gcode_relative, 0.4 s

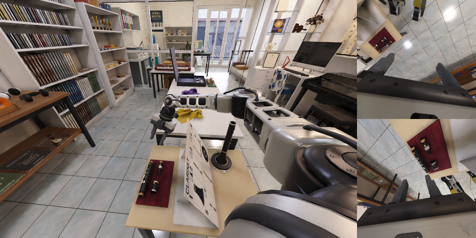R 522 -229 233, 4 46 -89, -86 -43 -26, 46. L 335 170 529, 0 0 -100, 0 100 0, 110. Base. Camera 110 -53 655, 66 -50 -57, -60 -80 0

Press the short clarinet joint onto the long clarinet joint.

T1 G91 G1 X12.4 Y40.8 Z-73.8 A-13.5 B0.6 C9.2 S45.5
